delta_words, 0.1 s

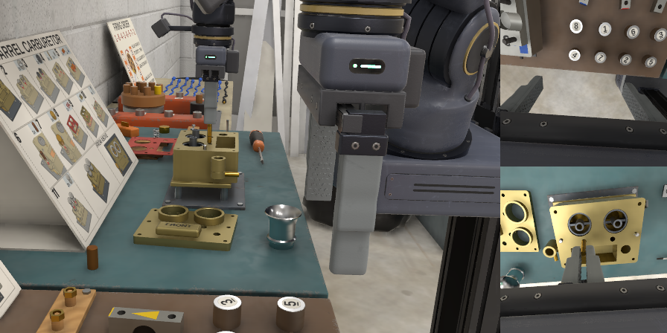R -59 203 940, 0 100 0, -2 0 100, 6. L 62 139 351, 0 100 0, -3 0 100, 110. Base. Camera 1128, 1 30 96, 100 -5 0

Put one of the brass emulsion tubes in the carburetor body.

R right 1 down 4 away 1 tipaway 0 close 6 B500500500
